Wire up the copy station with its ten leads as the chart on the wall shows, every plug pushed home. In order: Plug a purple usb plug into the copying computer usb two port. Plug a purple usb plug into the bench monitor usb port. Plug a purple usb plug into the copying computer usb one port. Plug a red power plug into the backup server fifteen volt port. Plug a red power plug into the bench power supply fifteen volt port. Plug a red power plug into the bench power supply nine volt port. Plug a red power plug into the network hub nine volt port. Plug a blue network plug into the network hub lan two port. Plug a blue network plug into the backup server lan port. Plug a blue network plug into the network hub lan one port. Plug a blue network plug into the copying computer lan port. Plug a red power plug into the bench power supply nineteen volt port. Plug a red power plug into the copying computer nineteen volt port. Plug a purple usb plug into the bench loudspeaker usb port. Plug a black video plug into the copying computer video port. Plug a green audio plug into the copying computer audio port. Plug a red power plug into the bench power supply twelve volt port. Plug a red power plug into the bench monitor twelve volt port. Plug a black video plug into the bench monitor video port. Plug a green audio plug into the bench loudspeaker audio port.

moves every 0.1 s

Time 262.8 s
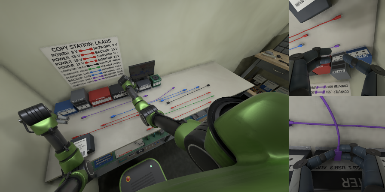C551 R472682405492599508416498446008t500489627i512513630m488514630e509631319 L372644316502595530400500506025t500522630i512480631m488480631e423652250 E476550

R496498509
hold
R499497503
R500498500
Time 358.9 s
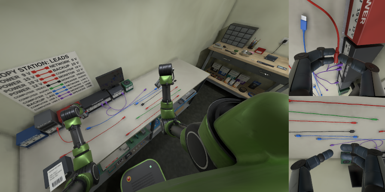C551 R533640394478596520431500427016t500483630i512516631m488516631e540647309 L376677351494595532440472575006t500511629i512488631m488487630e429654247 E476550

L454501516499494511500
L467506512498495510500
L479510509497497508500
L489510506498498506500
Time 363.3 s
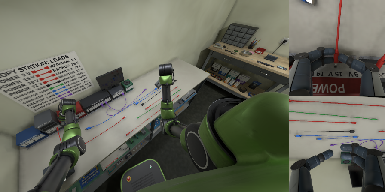C551 R533640393478596520431500427016t500483630i512516631m488516631e541647308 L350696336496600499421496438006t500511629i512487631m488487630e411633273 E476550

L497498504
L496499503
L496499503
L497499503
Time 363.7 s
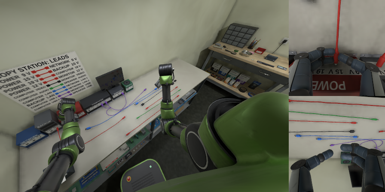C551 R533640393478596520431500427016t500483630i512516631m488516631e541647309 L349696337497600499421497439006t500511629i512488631m488488630e410631275 E476550

L497499504t500493496m500506497
L497499503i500508495m500507496
L497499503t500491495i500509495
hold
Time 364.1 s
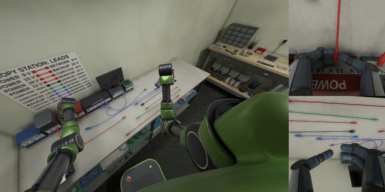C551 R532640394478595520431500427016t500483630i512516631m488516631e540647309 L349696338496600499420497439006t500511629i512488631m488488630e409630276 E476550

hold
hold
L497498503498500499500t500490494i500510495m500508496
L496498504496501497500t500489493i500511494m500509495
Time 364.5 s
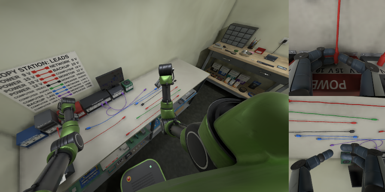C551 R532640394478595520431500427016t500483630i512516631m488516631e540647309 L348696339497600498420496440006t500510629i512488631m488488630e409630277 E476550

L494497506
L494497507
L493497508t500489493
L493498508
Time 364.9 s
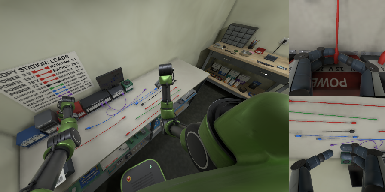C551 R532640394478595520431500427016t500483630i512516631m488516631e540647309 L347696340499600495419496441006t500510629i512488631m488488630e406625281 E476550

L494498507
hold
L497498503
L499497501
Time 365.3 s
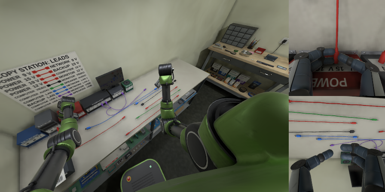C551 R532640394478595520431500427016t500483630i512516631m488516631e539647310 L347696340498600496419496442005t500510629i512487631m488488630e406625281 E476550

L500497500
hold
hold
hold
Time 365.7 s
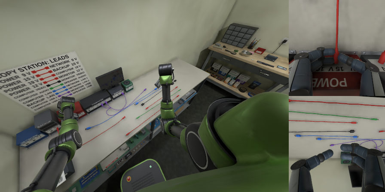C551 R532640394478596520431500427016t500483630i512516631m488516631e540647309 L348696339498600496419497441005t500510629i512488631m488488630e408627279 E476550

L499498501
hold
L500499499500500500500
hold
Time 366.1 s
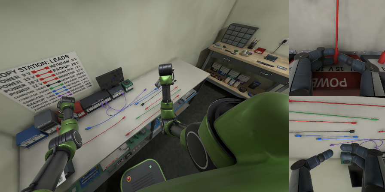C551 R533640394478596520431500427016t500483630i512516631m488516631e540647309 L348696339498600497419497441005t500510629i512488631m488488630e408627279 E476550

hold
hold
L500499499500500500500
hold
hold
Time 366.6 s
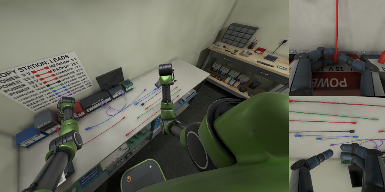C551 R533640393478596520431500427016t500483630i512516631m488516631e541647309 L348696339498600497419496442005t500510629i512488631m488488630e408628278 E476550

hold
L500499499500500500500
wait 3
Lt500491494i500509496m500507497
L500498499499499499500t500496498i500504499m500503499
L500498500498497499500t500501500i500499500m500499500
Lt500502500i500498500m500498500
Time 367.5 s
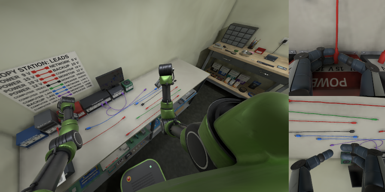C551 R533640393478596520431500427016t500483630i512516631m488516631e541647309 L348696339498600496419496442006t500511629i512487631m488488630e408627278 E476550

L500498500499498499500t500503500i500497500m500497500
Lt500503500m500497500
hold
hold
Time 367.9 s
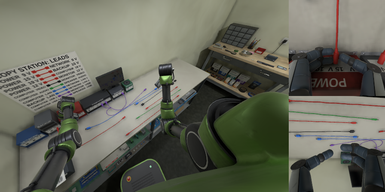C551 R533640394478596520431500427016t500483630i512516631m488516631e541647309 L348696339499600496420496441013t500514629i512484632m488485630e408626279 E476550

Lm500498500
Li500500499
L500498500
Lm500498500
L501497499
L501491500
L501482499
L504469496500500501500
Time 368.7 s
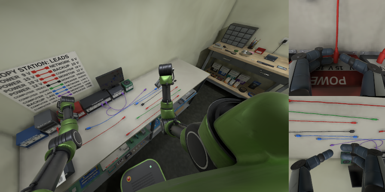C551 R533640393478596520431500427016t500483630i512516631m488516631e541647309 L348694339499600495420496440014t500515629i512484631m488483630e408627278 E476550

L508458491
L518450483501501501500
L529447479502503501500t500501500m500502500
L546454486503509501500t500502500
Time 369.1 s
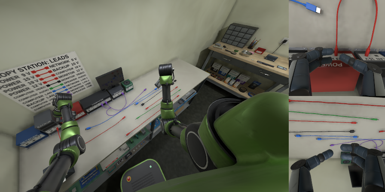C551 R533640393478596520431500427016t500483630i512516631m488516631e541647308 L352680335497600497419496441014t500515629i512484631m488483630e413634273 E476550

L560465499503517500500m500502501
L570478513502524498500
L574488521501528498500
L576494525501530498500
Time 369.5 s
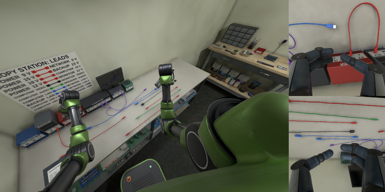C551 R533640393478596520431500427016t500483630i512516631m488516631e541647309 L369671337497600501410497457015t500517629i512484631m488485631e423642268 E476550

L576497525500531498500
L576499524501531498500
L576500522500532498500
L577501520501532499500
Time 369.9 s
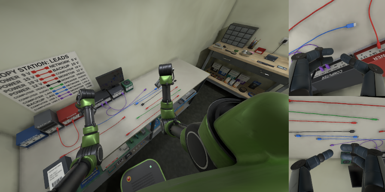C551 R533640393478596520431500427016t500483630i512516631m488516631e540647308 L397670346499600502400499494015t500517629i512484631m488485631e434645267 E476550

L577503518501532499500
L578504514501532500500
L578504511501532500500
L578506507501532500500
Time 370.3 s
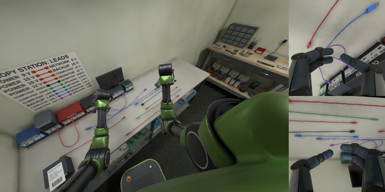C551 R533640393478596520431500427016t500483630i512516631m488516631e540647308 L422672351500600502405499530015t500517629i512484631m488485631e443647264 E476550

L577507504502531500500
L570510500502528500500
L560512498502524500500
L543514497501518500500
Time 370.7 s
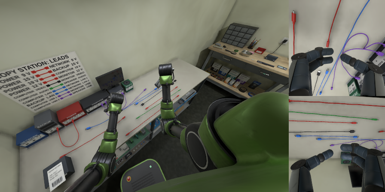C551 R532640393478596520431500427016t500483630i512516631m488516631e540647309 L443674353500600504417498556015t500517629i512484631m488485631e450650259 E476550

L527515497501512500500
L514512497
hold
hold
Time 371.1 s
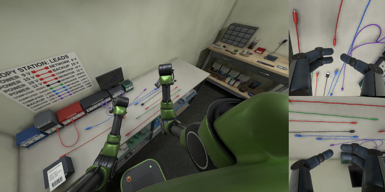C551 R532640394478596520431500427016t500483630i512516631m488516631e540647309 L452678352500600504426497567015t500517629i512484631m488485631e452651257 E476550

hold
hold
L500510498t500503500i500497500m500497500
L500522497501501500500
L501537495
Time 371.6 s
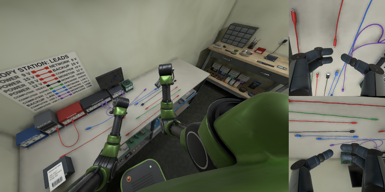C551 R532640393478596520431500427016t500483630i512516631m488516631e540647309 L453681352500600505426497567019t500519629i512482631m488483631e452652255 E476550

L501545494501502500500i500499500
L501548494
L501544496
L500536497
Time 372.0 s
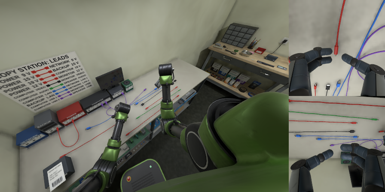C551 R532640394478596520431500427016t500483630i512516631m488516631e540647309 L453696351500600505427497569021t500520629i512481631m488482631e451654251 E476550

L500527498
L500517499
L500509499
L500504499
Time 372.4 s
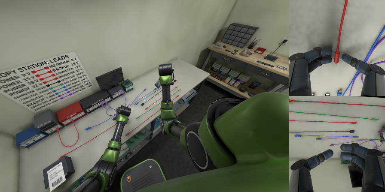C551 R532640394478596520431500427016t500483630i512516631m488516631e540647309 L453704350500600505427497569021t500520629i512481631m488482631e451654250 E476550

hold
hold
hold
L499500498t500495500i500505500m500505500
hold
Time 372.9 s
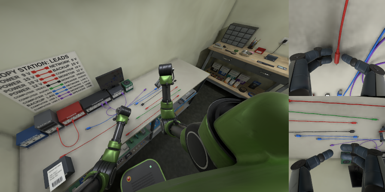C551 R532640394478596520431500427016t500483630i512516631m488516631e540647309 L453704350500600505427496569017t500518629i512483630m488483631e451654250 E476550

Li500505500m500505500
L499500499t500495500i500505500m500505500
Lt500496500i500505500m500505500
Lt500496500i500505500m500505499
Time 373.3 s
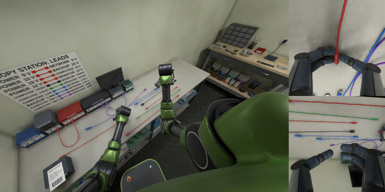C551 R532640394478596520431500427016t500483630i512516631m488516631e540647309 L453704350500600505427496569007t500513629i512489631m488488631e451654250 E476550

Lt500501500i500502500m500500499
Lt500498499i500501499m500502498
Lt500496498i500502498m500503498
Lt500495497m500504498
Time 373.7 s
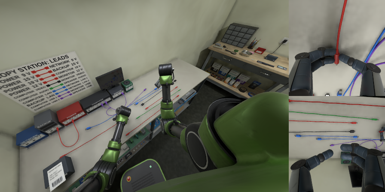C551 R532640394478596520431500427016t500483630i512516631m488516631e540647309 L453704350500600505427496569006t500512629i512489630m488489630e451654250 E476550

hold
Lt500496498i500503499
hold
hold
L504494500
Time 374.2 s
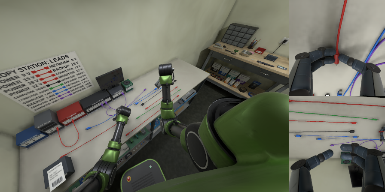C551 R532640394478596520431500427016t500483630i512516631m488516631e540647309 L453704350500600505427496569006t500512628i512490630m488489630e451654250 E476550

L509489502
L519481506
L529477510
L542476514
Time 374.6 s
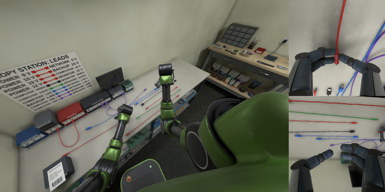C551 R532640394478596520431500427016t500483630i512516631m488516631e540647309 L458700352500600506427496569006t500512628i512489631m488489630e453653253 E476550

L553478517
L561479519
L566480519
L566478520502500498500
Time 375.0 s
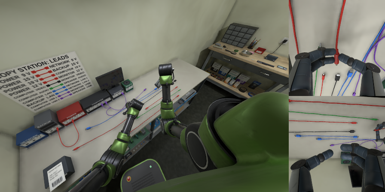C551 R532640393478596520431500427016t500483630i512516631m488516631e540647309 L476693358500600505427496569006t500512628i512489631m488489630e461647262 E476550

L560475520505501495500
L535470517513503490500
L505465513520506486500
L471466509521507487500
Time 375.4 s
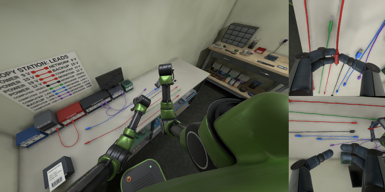C551 R532640393478596520431499427016t500483630i512516631m488516631e539647308 L490684364508598516429495570006t500512628i512489631m488489630e465645264 E476550

L447469507518507490500
L434477507513506495500i500504498m500504499
L429484509509505499500
L428490509506505502500
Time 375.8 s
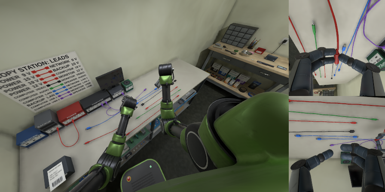C551 R532640394478596520431500427016t500483630i512516631m488516631e540647309 L473676368518593531433488574006t500512629i512490630m488489631e455651257 E476550

L427493508504504504500
L426495506503503506500
L425496505502503506500
L425498503501502507500
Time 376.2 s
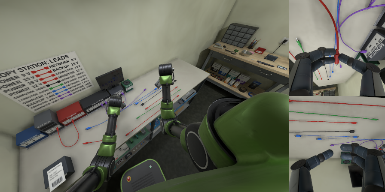C551 R532640393478595520431500427016t500483630i512516631m488516631e540647309 L449674371515593534437482576006t500512629i512490630m488489631e447652256 E476550

L425499501501502507500
L426499499501501508500
L426499497501501508500
L426499495500500508500
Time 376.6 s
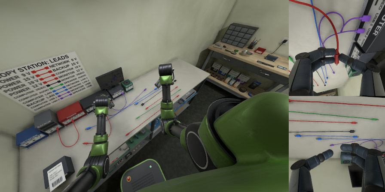C551 R533640393478596520431500427016t500483630i512516631m488516631e540647308 L425674372508594534441477577006t500512629i512490630m488489631e441651257 E476550

L426500493500500508500
L427500492500500509500
L427502490500499509500
L429503488500499510500
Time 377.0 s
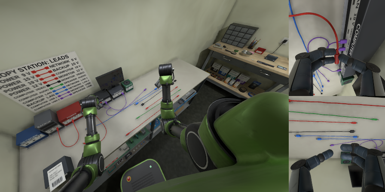C551 R533640393478596520431500427016t500483630i512516631m488516631e540647309 L401675370500594534443472577006t500512629i512490630m488489631e434650257 E476550

L433504488499498510500
L441506489499498509500
L451507491498498509500
L464509494498498508500
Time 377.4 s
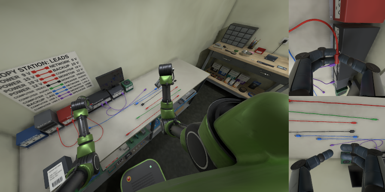C551 R533640393478596520431500427016t500483630i512516631m488516631e541647309 L381677367490594533445467577006t500512629i512490630m488489631e429650257 E476550

L476510497498498507500
L486510499
L493509501
L497508501
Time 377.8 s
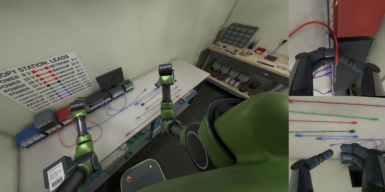C551 R533640393478596520431500427016t500483630i512516631m488516631e541647308 L374680366484594531445466576006t500512629i512490630m488489631e428649258 E476550

L498508502
L499509502
L498511502
L499511502499500500500
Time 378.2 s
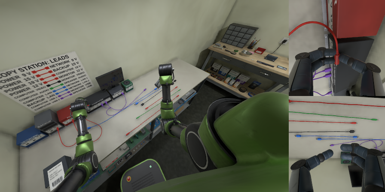C551 R532640394478595520431500427016t500483630i512516631m488516631e540647309 L373681368483593531446465576005t500512628i512490629m488490630e427649259 E476550

L499510501
hold
hold
hold
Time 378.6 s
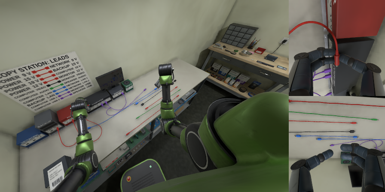C551 R532640394478595520431500427016t500483630i512516631m488516631e540647309 L373681368483594531446465576007t500512628i512489629m488489630e427648260 E476550

hold
L501498492500498498500
L501490484499494497500t500493497i500506498m500506497
L501487473499487493500t500491495i500507497m500507496
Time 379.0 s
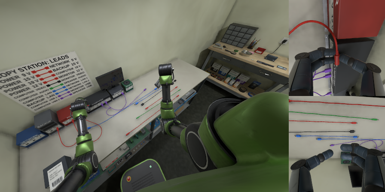C551 R532640394478596520431500427016t500483630i512516631m488516631e540647309 L373681367483594530444465576006t500513628i512490630m488489631e427649258 E476550

L501487465499481490500
L498492459498474487500m500508496
L494498456498470485500
L489502457497467483500
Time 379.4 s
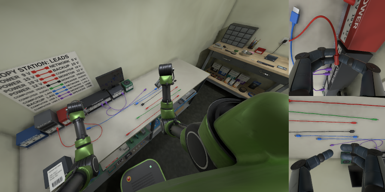C551 R533640393478595520431500427016t500483630i512516631m488516631e540647309 L373678354489596525423475559005t500512628i512489630m488489631e428651254 E476550

L485504459497466482500
L481504462498465482500
L479503463498465482500
L478502463498465482500
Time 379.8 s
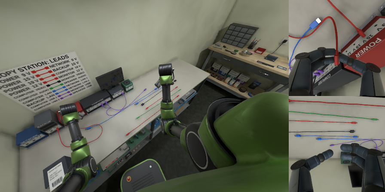C551 R533640393478596520431500427016t500483630i512516631m488516631e541647309 L368680341500598521403494525005t500512628i512489630m488489631e426651253 E476550

L478502463497465483500
L477501464497465483500
L477501466497465484500
L476502468497465485500
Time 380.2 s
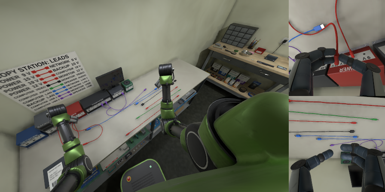C551 R533640393478596520431500427016t500483630i512516631m488516631e541647309 L362680331509597520401511491005t500512628i512489630m488489631e420649253 E476550

L475506470497465486500
L472516478496468488500
L470527488496472490500
L472535502497481494500
